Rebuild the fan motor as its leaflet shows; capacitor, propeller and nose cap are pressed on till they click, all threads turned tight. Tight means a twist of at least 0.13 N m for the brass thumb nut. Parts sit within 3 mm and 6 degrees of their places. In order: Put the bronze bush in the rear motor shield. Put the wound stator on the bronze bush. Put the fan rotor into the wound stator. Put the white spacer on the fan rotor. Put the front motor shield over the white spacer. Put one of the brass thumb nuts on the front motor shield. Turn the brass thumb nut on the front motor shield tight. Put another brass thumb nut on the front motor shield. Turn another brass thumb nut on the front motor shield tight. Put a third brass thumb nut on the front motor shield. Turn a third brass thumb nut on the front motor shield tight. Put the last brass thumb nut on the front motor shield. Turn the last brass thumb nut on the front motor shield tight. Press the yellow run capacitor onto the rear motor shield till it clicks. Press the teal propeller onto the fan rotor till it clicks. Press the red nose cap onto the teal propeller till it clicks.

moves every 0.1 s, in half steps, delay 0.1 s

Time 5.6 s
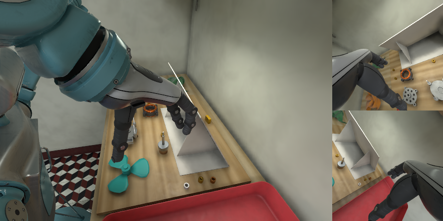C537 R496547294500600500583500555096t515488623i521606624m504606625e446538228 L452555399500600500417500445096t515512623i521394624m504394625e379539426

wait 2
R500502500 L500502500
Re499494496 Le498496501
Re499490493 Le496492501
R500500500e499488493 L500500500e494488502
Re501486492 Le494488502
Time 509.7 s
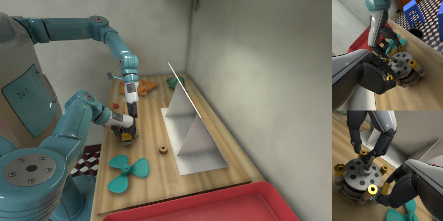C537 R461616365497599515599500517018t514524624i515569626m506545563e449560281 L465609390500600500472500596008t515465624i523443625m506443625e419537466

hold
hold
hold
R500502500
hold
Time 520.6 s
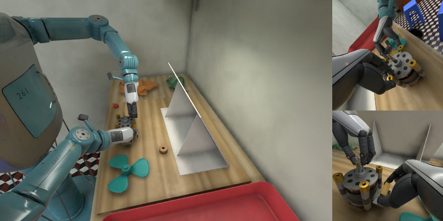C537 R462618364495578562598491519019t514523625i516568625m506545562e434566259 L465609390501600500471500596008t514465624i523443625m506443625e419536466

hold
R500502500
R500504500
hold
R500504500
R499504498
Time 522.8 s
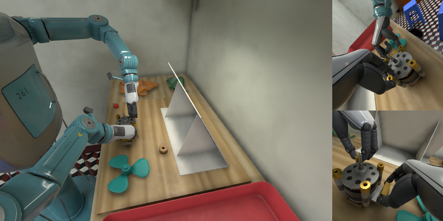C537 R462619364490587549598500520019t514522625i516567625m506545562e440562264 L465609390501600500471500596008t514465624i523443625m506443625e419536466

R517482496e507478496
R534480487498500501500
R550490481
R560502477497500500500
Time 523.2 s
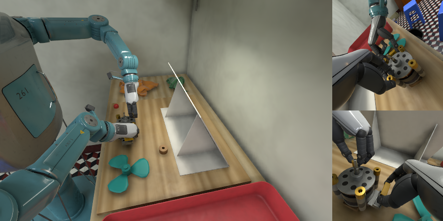C537 R465616363489587548598501520019t514522625i516567625m506545562e442558263 L465609390501600500471500596008t514465624i523443625m506443625e419536466

R555516478497500500500
R542530482498500501500
R523542490
R507546496
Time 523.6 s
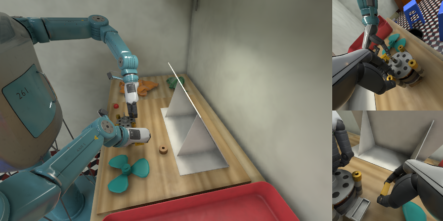C537 R476619359489588547598502520019t514522625i516567625m506545562e442556263 L465609390501600500471500596008t514465624i523443625m506443625e419536466

R500536500
R500522500
R500510500e504500505 Lt499474489i498513495
R500504500
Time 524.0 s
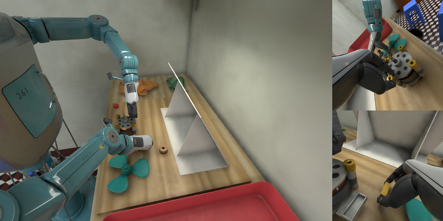C537 R477627358489587547598502521019t514522625i516567625m506545562e441560264 L465609390501600500471500596008t514465624i523443625m506443625e419536466

hold
R500504500498500501500
hold
hold
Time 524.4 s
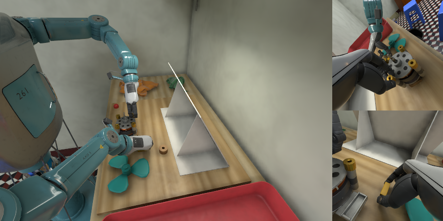C537 R477627358489587547598502521019t514522625i516567625m506545562e442559264 L465609390501600500471500596008t514465624i524443625m506443625e419536466

Rt501515497i501486496 L500502500
Rt500505499i500495499
R502502499t500499500i500501500
Rt500499500i500501500
Rt500498500i500502500
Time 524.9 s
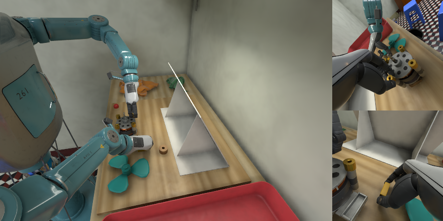C537 R477627358488588547598502521021t514520625i516569625m506545562e442559264 L465609390500600500471500596008t514465624i524443625m506443625e419536466

Rt500498500i500502500
Rt500495500i500506500m500500502
Rt501493499i500509500m500499506
Rt501495500i499508500m500499509
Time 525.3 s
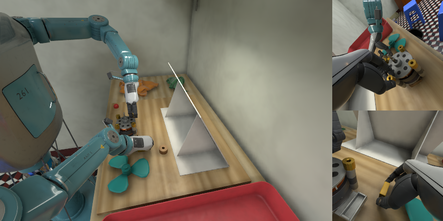C537 R477627358488588547598502521027t514517625i516573625m506545563e442559264 L465609390500600500471500596008t514465624i524443625m506443625e419536466

Rm500499507
Rt501500500m500500506
hold
hold
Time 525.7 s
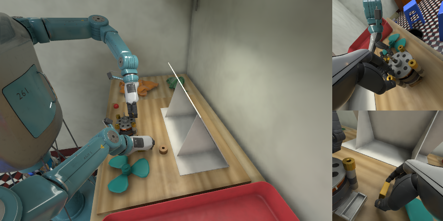C537 R477627358488588547598502521033t515514625i515579625m506543572e442559264 L465609390500600500471500596008t514465624i524443625m506443625e419536466

Rm500500501
R500498500 Lt500474489
hold
R500500500499500498500
R498500501493500498500
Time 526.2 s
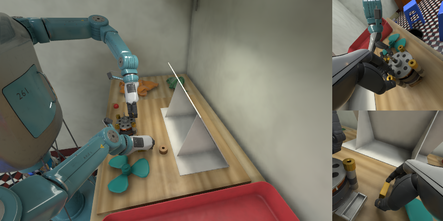C537 R477627358488588547598502521032t515514624i515579625m506543574e442559264 L465609390500600500471500596008t514465624i524443625m506443625e419536466

R497498503485500498500
R498496504476500494500
R498494504469502492500
R498494504467502492500
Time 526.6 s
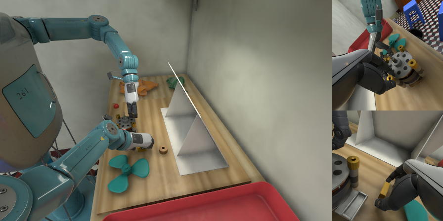C537 R477627358492593535598501520032t515514624i515579625m506543574e444558267 L465609390500600500471500596008t514465624i524443625m506443625e419536466

R497496505469500492500
R498498504473500494500
R500496503480500496500
R498498501490500498500
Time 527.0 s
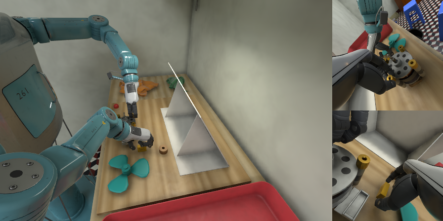C537 R477626358497599514598500519032t515514624i515579625m506543574e449557276 L465609390500600500471500596008t514465624i524443625m506443625e419536466

hold
hold
Rt500503500i500497500
Rt500505500i500495500
hold
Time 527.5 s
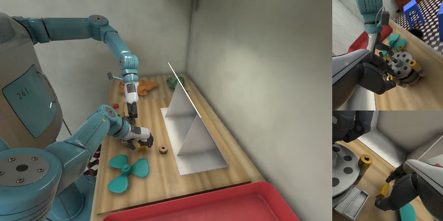C537 R477626358497599512598500519031t515515624i515578625m506543574e450556277 L465609390500600500471500596008t514465624i524443625m506443625e419536466

Rt500504500i500495500
Rt500504500i500495500
Rt500504500
Rt500504500i500495500
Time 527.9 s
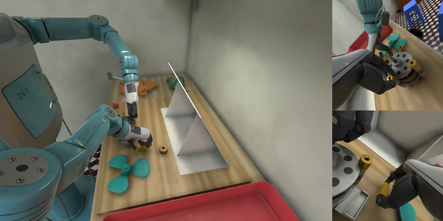C537 R477626358497599512598500519022t515521624i515571625m506543574e450556277 L465609390500600500471500596008t514465624i524443625m506443625e419536466

Rt500504500i500495500
Rt499500500i500499500
Rt500506499i501494499m500500499
Rt501512497i502489497m500500497
Rt502516496i502485496
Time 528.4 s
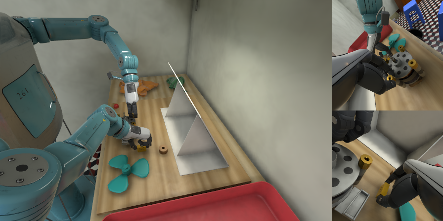C537 R477626358497599512598500519020t515522624i516570626m506543573e450556277 L465609390500600500471500596008t514465624i524443625m506443625e419536466

R500498500m500500497
R500482500t501516497i501484496m500500497e506484500
R500462500m500500497
R493454504m500500497
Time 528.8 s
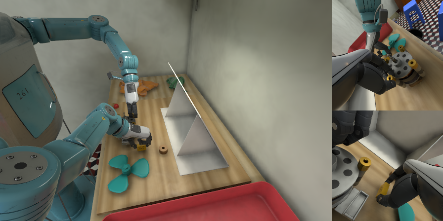C537 R477623358498599512598500519018t515523624i515569625m506544569e450555277 L465609390500600500471500596008t514465624i524443625m506443625e419536466

R482456507500502500500m500500497
R471470512
R461484516500502500500m500500497
R455496518
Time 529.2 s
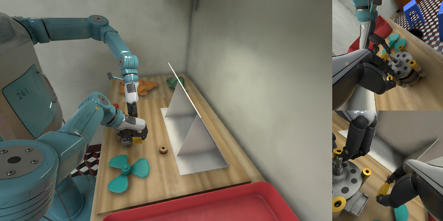C537 R472616360498599512598500518018t515523624i515569625m506544566e451552277 L465609390500600500471500596008t514465624i524443625m506443625e419536466

R455502518498502501500e505508527 Lt501474489i497514495
R459504517498502501500m500501498
R465502515500502500500
R478502508
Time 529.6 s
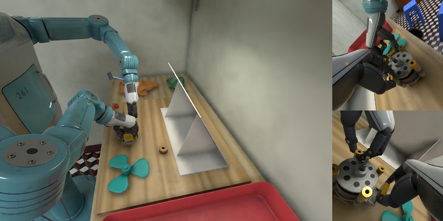C537 R463616364498599512599500517018t515523624i515569625m506544564e452554282 L465609390500600500471500596007t515465624i524443625m506443625e419536466

hold
hold
hold
R502500499504500499500
R500502497510498496500
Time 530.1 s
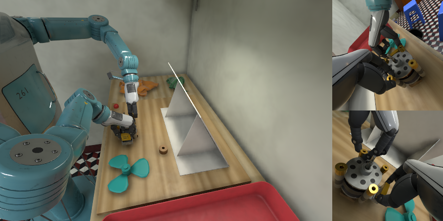C537 R461616364498599512599500517019t515523624i515569625m506545563e452555283 L465609390500600500471500596007t515465624i524443625m506443625e419536466

R499504496516498494500
R500504494518498493500
R500504494516498494500
R499504496512498495500
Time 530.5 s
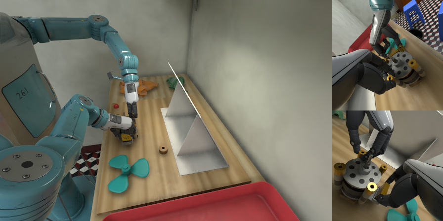C537 R461616364501598522598495517019t515523624i515569625m506545563e450557278 L465609390500600500471500596007t515465624i524443625m506443625e419536466

R502504499
R500504500503500500500
R500504500
R500504500
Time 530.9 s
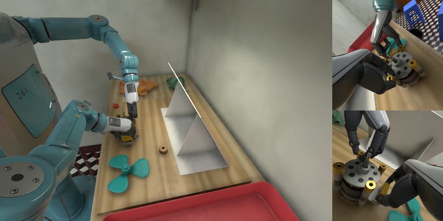C537 R461617364503596527598492518019t515523624i515569625m506545563e448558275 L465609390500600500471500596007t515465624i524443625m506443625e419536466

R499504498
R497502497
R496500495
R497500497
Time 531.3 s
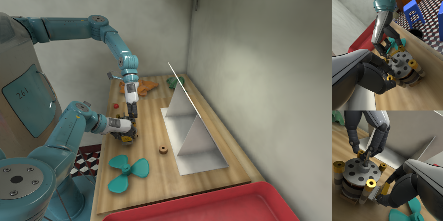C537 R461618363503596528598492518018t515524624i515569625m506545563e447559275 L465609390500600500471500596007t515465624i524443625m506443625e419536466

R502502499498498504500
R503504500498498510500e507486502
R504502502495500512500
R504502502491500511500t500515496
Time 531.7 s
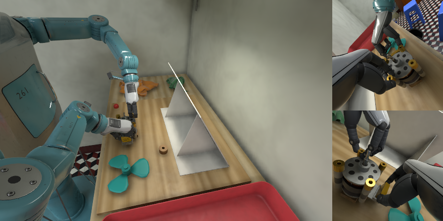C537 R461618363500596527598495519018t516524624i515569625m506545563e448557274 L465609390500600500471500596007t515465624i524443625m506443625e419536466

R502502506487500503500
R499502508483500499500
R499502508483500499500
R500502506486500499500
